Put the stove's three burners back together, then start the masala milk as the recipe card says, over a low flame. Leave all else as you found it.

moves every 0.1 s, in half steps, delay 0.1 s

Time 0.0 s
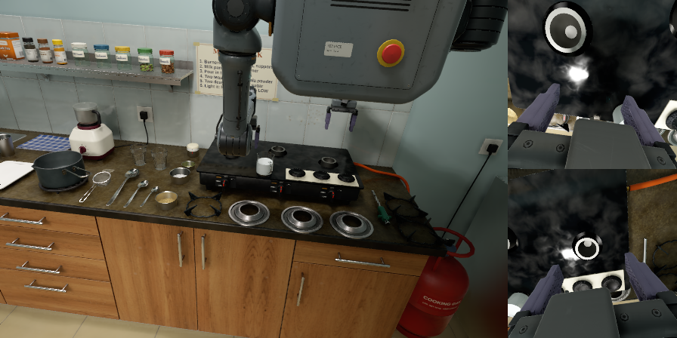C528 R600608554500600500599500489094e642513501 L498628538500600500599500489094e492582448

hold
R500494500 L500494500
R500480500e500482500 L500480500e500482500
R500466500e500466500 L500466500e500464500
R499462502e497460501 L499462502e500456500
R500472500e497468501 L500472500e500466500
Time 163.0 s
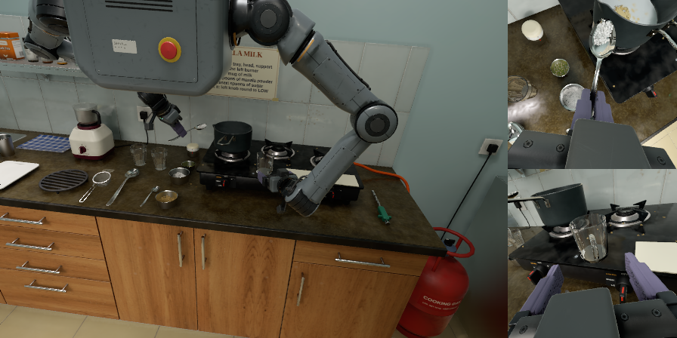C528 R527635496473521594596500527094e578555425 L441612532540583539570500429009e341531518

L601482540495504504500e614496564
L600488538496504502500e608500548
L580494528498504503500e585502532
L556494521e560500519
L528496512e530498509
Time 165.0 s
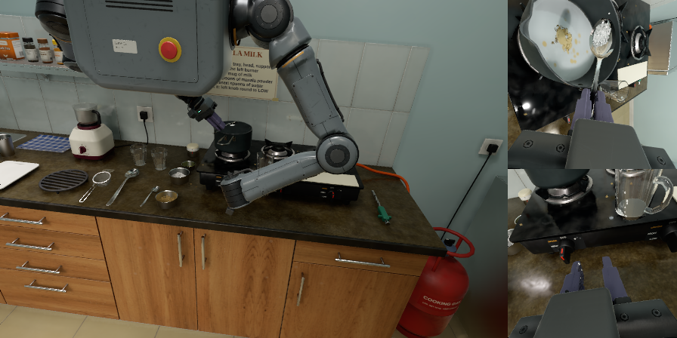C528 R494645488505553585600500494031e552574413 L476608537571569509568434469009e354545518

R446524533 L521488498458474459500
R462516527 L517488500456472458500
R484510513 L516488501456472458500
L515486506458472459500
L513486509460474460500
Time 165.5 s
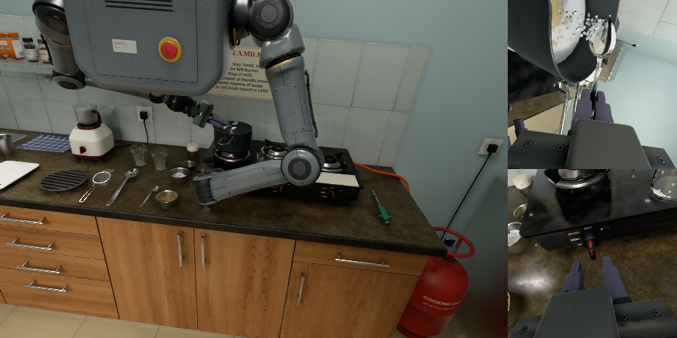C528 R480651494509557581599499489031e536582414 L481605537591541507539410517009e349557507

L509488508460476463500
L506490509467480470500e504532466
L502492508478484480500
L501496506489492488500
L498496499498498496500
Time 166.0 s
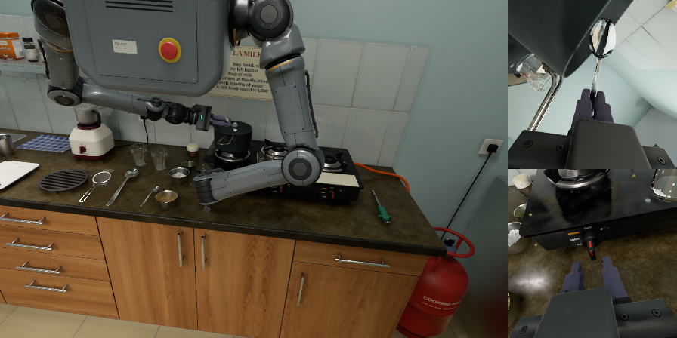C528 R480651494509557581599500490031e537582414 L483602539597516517505414552009e350567496

L484484491503502507500
L465472481507504515500
L441468466513506526500
R498500499 L427474455518510537500
L424494448520512545500
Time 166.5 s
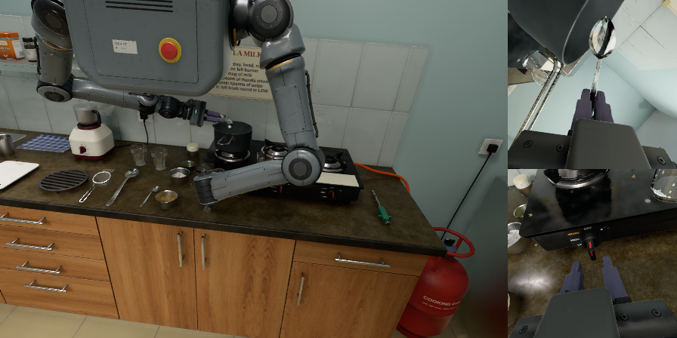C528 R480651494509557581599500490031e537582414 L474596534595527517517413546009e337557495

L425512446522514549500e447438503
L423526447522514549500e457444499
L419540449522514549500e463456494
L414558453523512547500e467468485
L409572459523512545500
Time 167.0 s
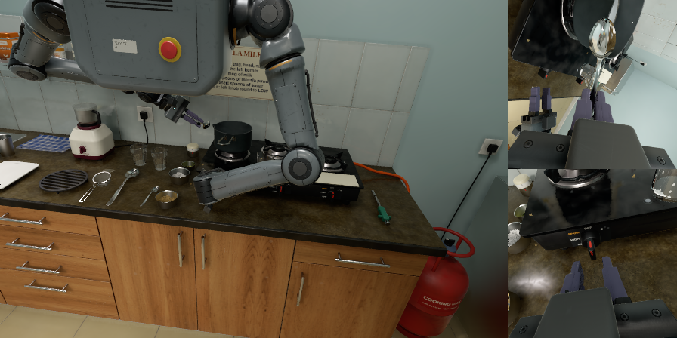C528 R480651494509557581599500490031e537582414 L454601521578560515556421527009e327546494

L406582464519512542500
L405586466518510541500
L406586467519510540500
L408586468519510540500
L407586470517508539500
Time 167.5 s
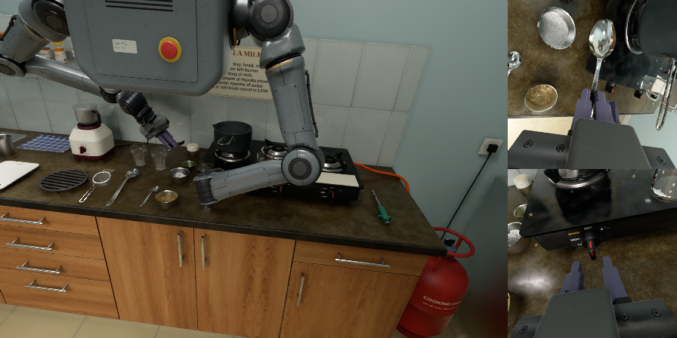C528 R480651494509557581599500490031e537582414 L429623511551583523584446506009e319542486

L407582470517508539500e489504470
L407582470519510540500e495510472
L407582470519510540500e500522471
L414584470518508537500e509532477
L420586474516508533500
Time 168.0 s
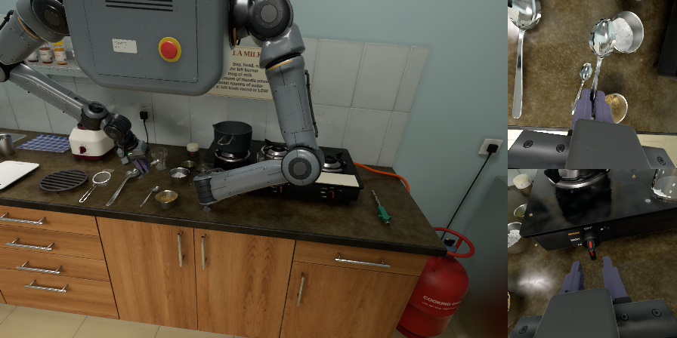C528 R480651494509557581599500490031e537582414 L400649502518592535598485490009e318547476

L448588484511506522500
L476588493506502512500
L494568498
L500544500
L499520502
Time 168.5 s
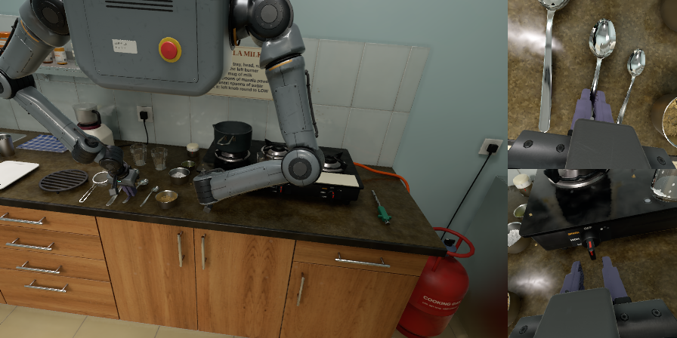C528 R480651494509557581599500490031e537582414 L391669498506591541599500487009e324557474

L500506500
hold
hold
hold
hold
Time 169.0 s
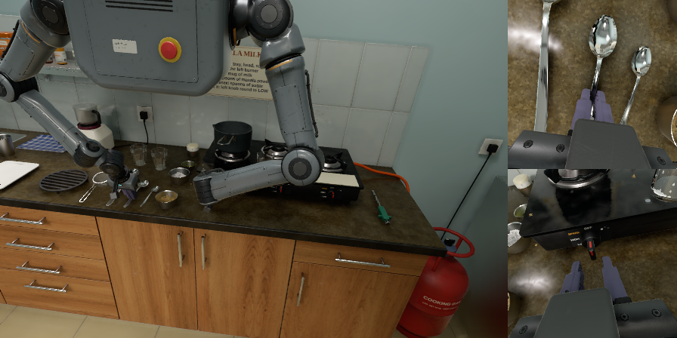C528 R480651494509557581599500490031e537582414 L390672498506591542599500487009e325558474

hold
R498500499
hold
hold
hold
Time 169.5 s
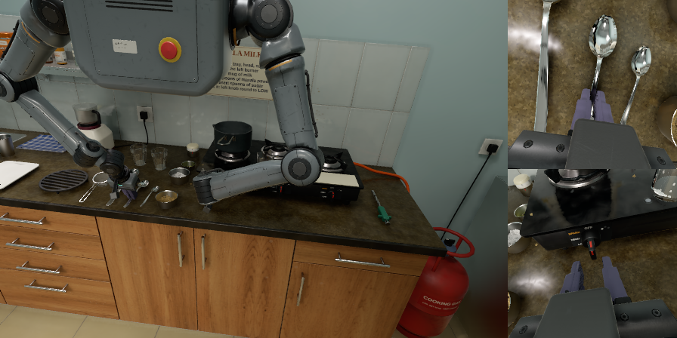C528 R480651494509557581599500490031e536582414 L390672498506591542599500487009e325558474

R503510514 L500500500500500500521
R503518527
R505522532
R503522531 L500498500
R506522531 L500484500
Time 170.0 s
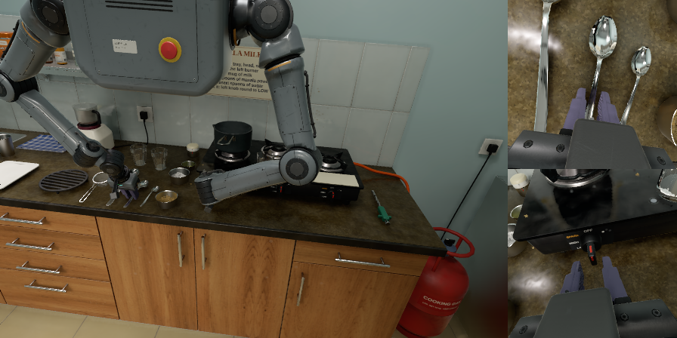C528 R480655499509557581599500490031e535584417 L390672498506591542599500487030e325558474

R504518529 L500464500e484478506
R501510516 L496442495e476468503
R499504504 L494428488e469460496
L489424480
L487430477
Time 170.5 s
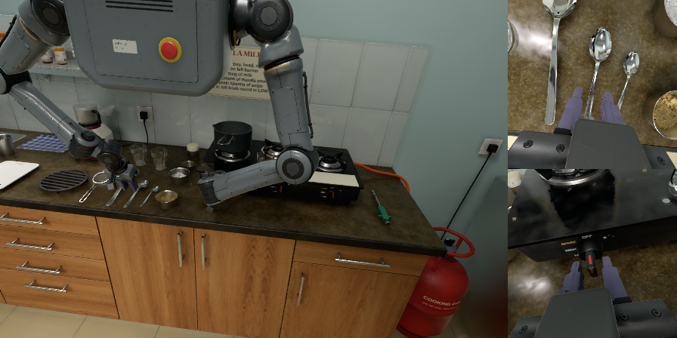C528 R481658504509557581599500490031e534585420 L390660497506591541599500487030e320551474

L489446478
L493464485
L497482493
hold
hold
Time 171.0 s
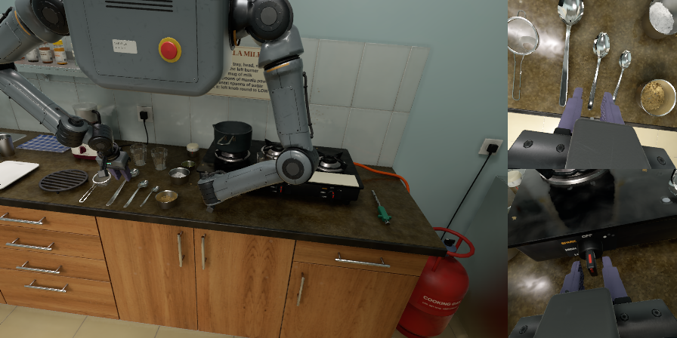C528 R481658504509557581599500490031e534585420 L387647492506591541599500487030e314544471

L500500500
R500500500500500500478
hold
hold
hold
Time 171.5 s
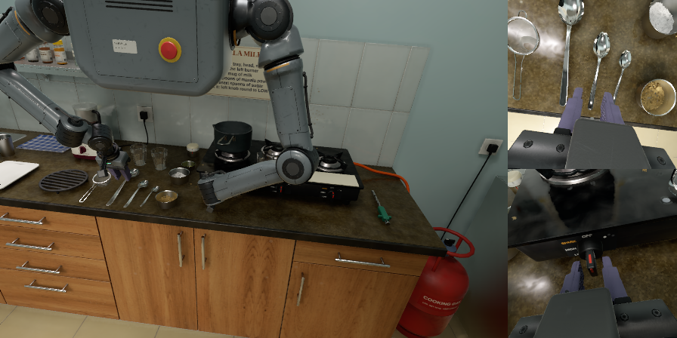C528 R481658504509557581599500490020e534585420 L387647492506591542599500487030e314544471

hold
hold
hold
hold
R500498500502498494500
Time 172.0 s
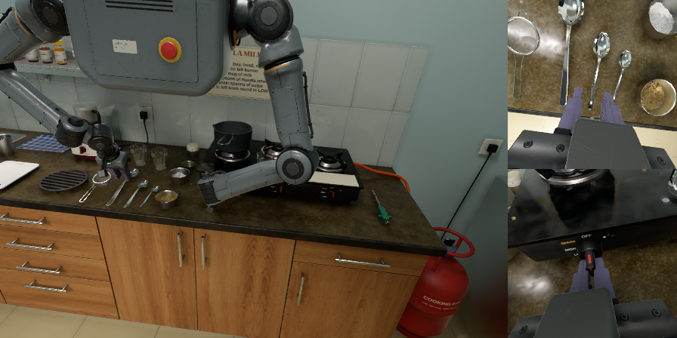C528 R481658504509557581599500490011e534585420 L387647492506591542599500487030e314544471

R500498500504492488500
R499498502505486479500
R499498502507480468497
R497498501510474461500e496504517
R497496501510470454500
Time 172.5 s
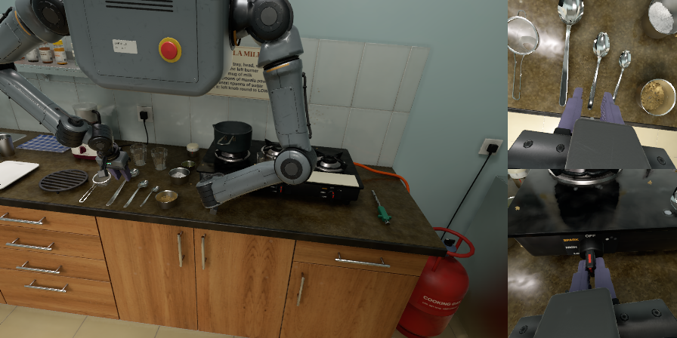C528 R481658504511552585598480500013e532585422 L387647492506591542599500487030e315544471

R496496502512470447500
R494496501513470446500e483506500
R494498501512468443500
R493498500514468441500e484502491
R493498500512468440500
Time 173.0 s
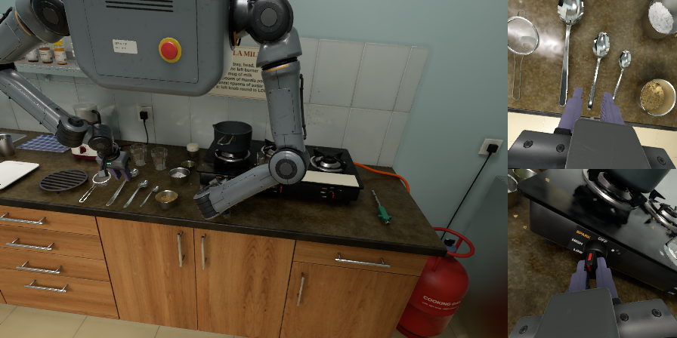C528 R482657504511536593573433518016e527587422 L388647493506591542599500487030e314544471

R492498497510466439500e500498493
R492500497508464440500e510494485
R492500494506464439500e522494496
R493502493505462440500
R492502494502462441500
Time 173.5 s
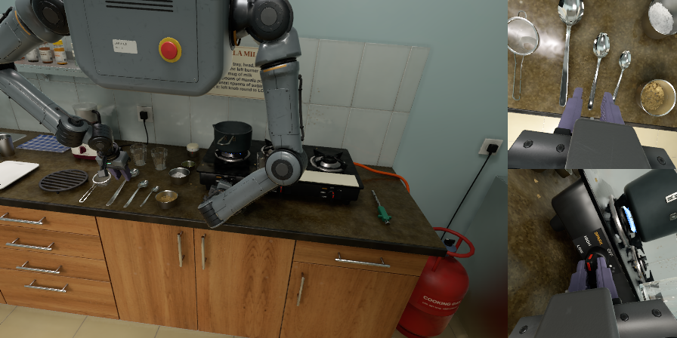C528 R481657505499523597517404523015e530586422 L387647493506591542599500487030e314544471

R493504495501464442500
R494504498501466445500
R496506499500470444500
R496506502501474442500
R496506502499480441500
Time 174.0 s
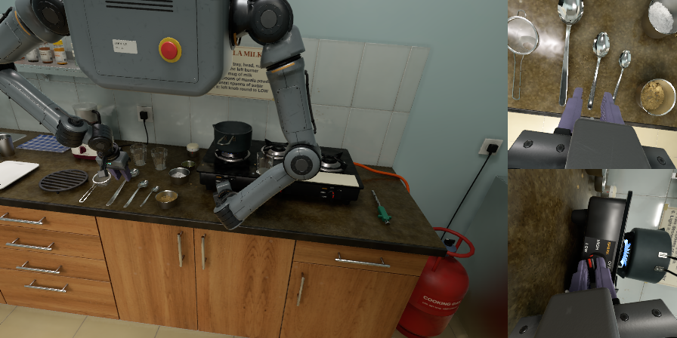C528 R481657504483525595459410516013e540584428 L388647492506591542599500487030e314544471

R496506502498484443500
R498506503498488443500
R498506503499492446500e498502518
R498506503497494452500
R498506503497496459500
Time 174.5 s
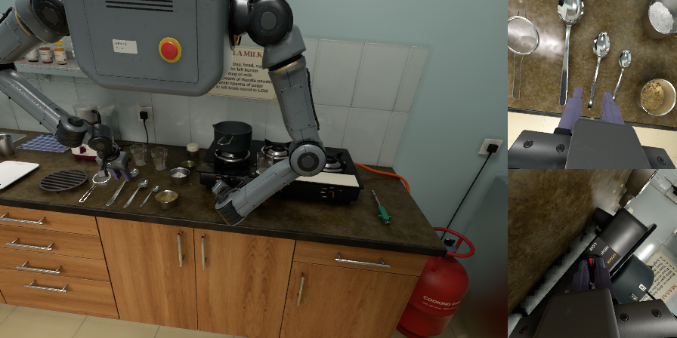C528 R481657504487532594420441509011e542584431 L387647492506591542599500487030e314544471

R498504503498498467500
R499504502499498477500
R499504502499498487500
R498504503499498494500
R498504503499498497500
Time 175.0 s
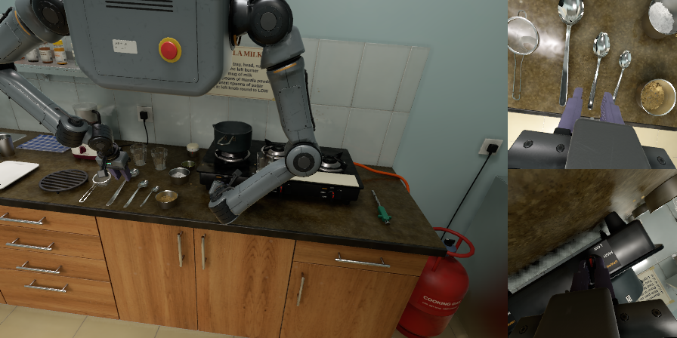C528 R481657504495535593407465508011e539585432 L387647492506591542599500487030e314544471

hold
hold
R499504502499498502519
hold
hold
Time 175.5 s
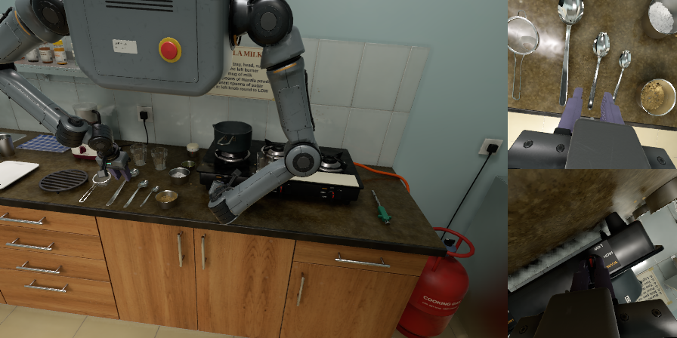C528 R481657504495535593406465508011e539585432 L387647492506591542599500487030e314544471

hold
hold
hold
hold
hold
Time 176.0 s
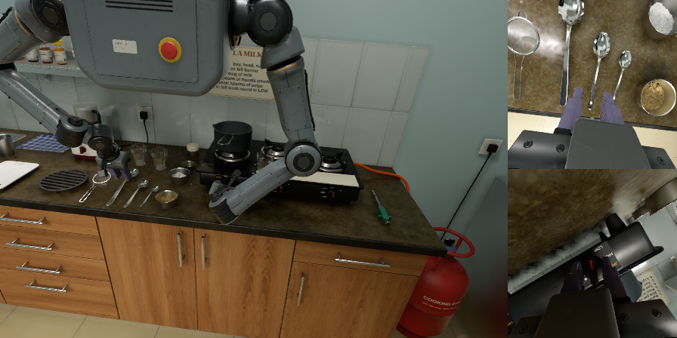C528 R481657504494536593407465507030e539585432 L387647492506591542599500487030e314544471

R500496490
R502486470e508494471
R508478450503504507500e510488446
R518474439506510519500e505486429
R522474443510514531500e500484422
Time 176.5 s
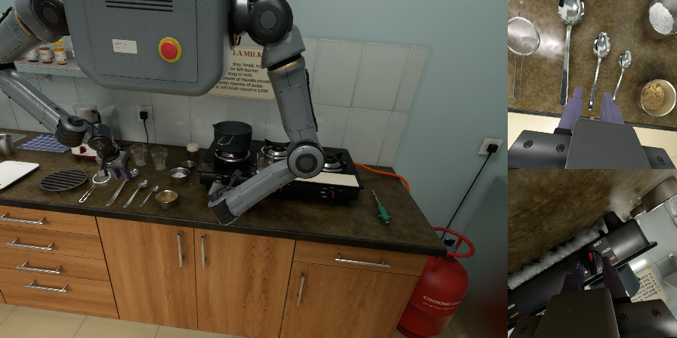C528 R482654496494534594408461509030e541583422 L387647492506591541599500487030e314544471

R528478452513518541500e492482424
R529484462512520542500e482484431
R525488467511518537500e475484437
R521490473510514528500e477486448
R515492481507510522500e483490464
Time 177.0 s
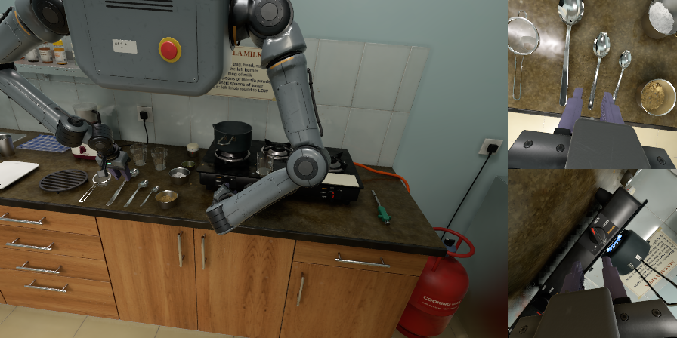C528 R488649485499524597427433516030e538579406 L387647492506591542599500487030e314544471

R508496491504506512500e491494482
R504498498
hold
hold
hold
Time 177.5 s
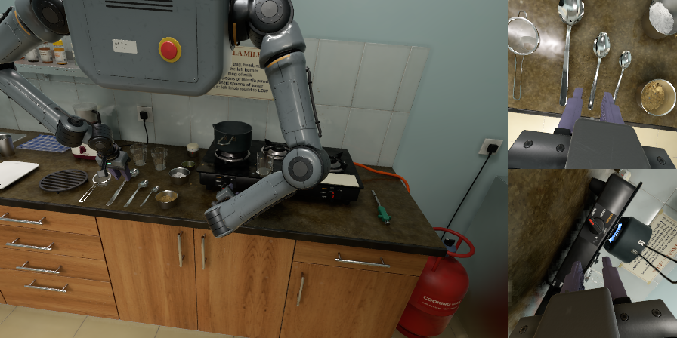C528 R491648483501521598436425517030e536577401 L387647492506591542599500487030e315544471

hold
hold
hold
hold
hold
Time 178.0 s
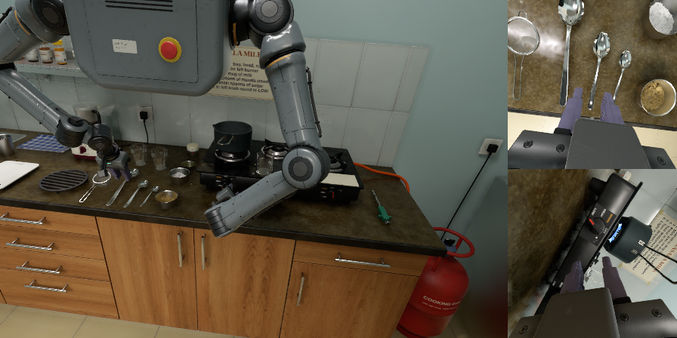C528 R491648483502521598436425517030e536577401 L387647492506591542599500487030e315544471

hold
hold
hold
hold
hold
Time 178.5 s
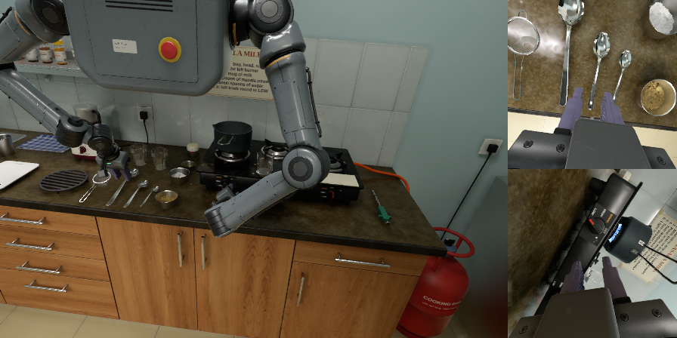C528 R491648483502521598436425517030e536577401 L387647492506591542599500487030e315544471

hold
hold
hold
hold
hold
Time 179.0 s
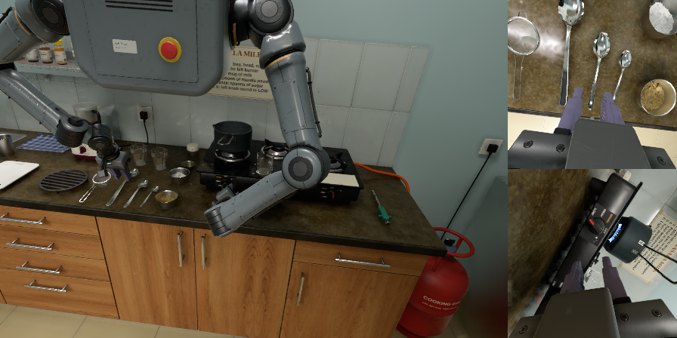C528 R491648483502521598436425517030e536577401 L387647492506591542599500487030e315544471

done
